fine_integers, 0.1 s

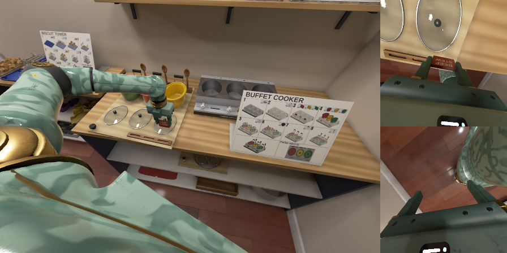R 84 -324 558, -26 0 -97, -1 100 0, 110. L 427 377 956, -1 0 -100, 27 -96 0, 55. Base. Head 30 50. Camera 105 39 1461, 56 32 -77, 50 -87 0
8363,-32367,55761,141,-28832,5,11000,42723,37710,95575,31099,4346,-82,5474,0,0,0,5245,8730

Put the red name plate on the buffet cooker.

8369,-32372,55758,142,-28833,3,11000,43376,37917,96115,31113,4340,-50,4476,-12,-2,0,5239,8730
